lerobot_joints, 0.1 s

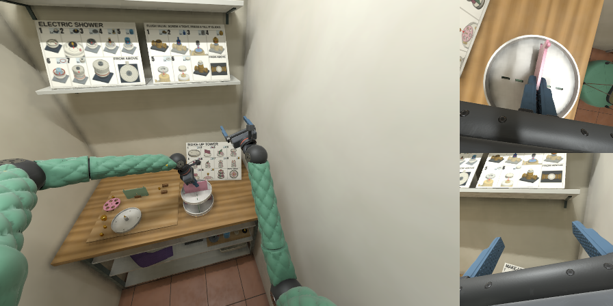R joints 21 -5 -18 117 17 -35 154, 816 47 1395, 85 48 24, 42 -87 26, 110. L joints 75 54 -100 100 -93 50 -28, 769 264 1009, 11 -34 -93, -95 -31 0, 4. Torso joints 939. Base. Camera 152 13 1713, 80 6 -59, 8 -100 0
{"right_j1.pos": 20.9, "right_j2.pos": -5.2, "right_j3.pos": -18.2, "right_j4.pos": 117.5, "right_j5.pos": 17.1, "right_j6.pos": -35.2, "right_j7.pos": 154.4, "right_grip.pos": 100, "left_j1.pos": 74.9, "left_j2.pos": 54.0, "left_j3.pos": -100.2, "left_j4.pos": 99.8, "left_j5.pos": -93.1, "left_j6.pos": 50.4, "left_j7.pos": -28.4, "left_grip.pos": 3, "t1.pos": 939.0, "forward.pos": 0.0, "left.pos": 0.0, "turn_left.pos": 0.0}

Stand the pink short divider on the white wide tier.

{"right_j1.pos": 21.0, "right_j2.pos": -5.2, "right_j3.pos": -18.2, "right_j4.pos": 117.4, "right_j5.pos": 17.1, "right_j6.pos": -35.2, "right_j7.pos": 154.4, "right_grip.pos": 100, "left_j1.pos": 74.8, "left_j2.pos": 54.0, "left_j3.pos": -100.2, "left_j4.pos": 99.6, "left_j5.pos": -92.9, "left_j6.pos": 50.4, "left_j7.pos": -28.6, "left_grip.pos": 21, "t1.pos": 938.9, "forward.pos": 0.0, "left.pos": 0.1, "turn_left.pos": 0.0}
